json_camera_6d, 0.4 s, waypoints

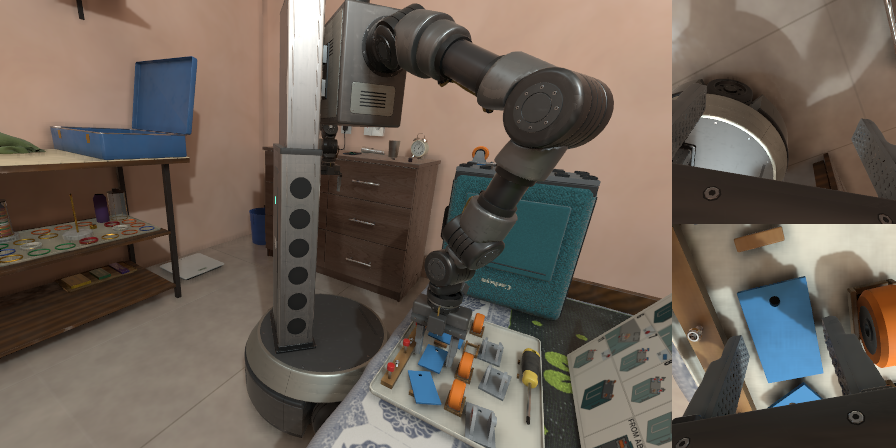R 214 282 666, -5 95 30, 84 20 -50, 56. L -45 -178 1538, -7 96 29, 94 -3 33, 110. Base. Camera 959, 6 -95 -29
{"right": {"position": [0.214, 0.282, 0.666], "rotation": [0.534, -0.224, 0.815, 0.844, 0.203, -0.497], "gripper": 0.056}, "left": {"position": [-0.045, -0.178, 1.538], "rotation": [-0.322, -0.294, 0.900, 0.944, -0.034, 0.327], "gripper": 0.110}, "base": [0.000, 0.000, 0.000]}

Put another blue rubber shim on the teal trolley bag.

{"right": {"position": [0.214, 0.286, 0.667], "rotation": [0.535, -0.223, 0.815, 0.843, 0.202, -0.498], "gripper": 0.056}, "left": {"position": [-0.045, -0.178, 1.539], "rotation": [-0.322, -0.293, 0.900, 0.944, -0.034, 0.327], "gripper": 0.110}, "base": [0.000, 0.000, 0.000]}
